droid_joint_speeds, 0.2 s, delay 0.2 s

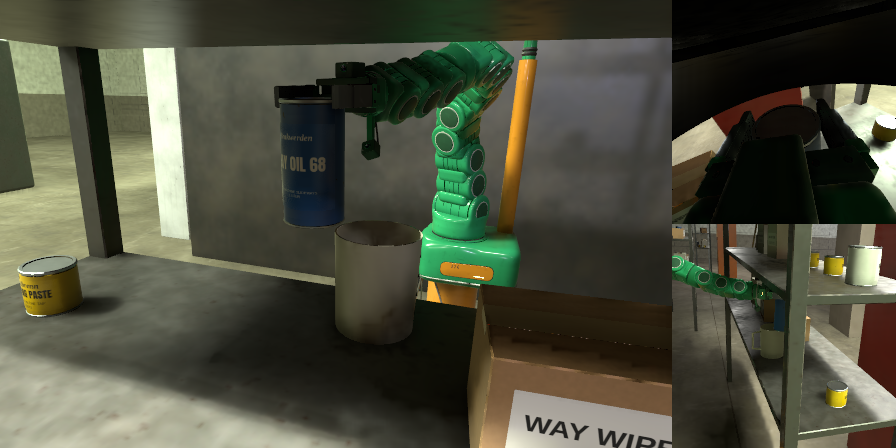R joints 32 8 -21 21 7 -7 33, 901 -185 338, 95 -30 -4, -30 -96 -1, 88. Camera 1445 35 333, -91 -30 -28, -32 95 2

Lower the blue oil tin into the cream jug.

[-0.22, -0.08, -0.15, 0.07, 0.27, 0.01, 0.10, 0.24]
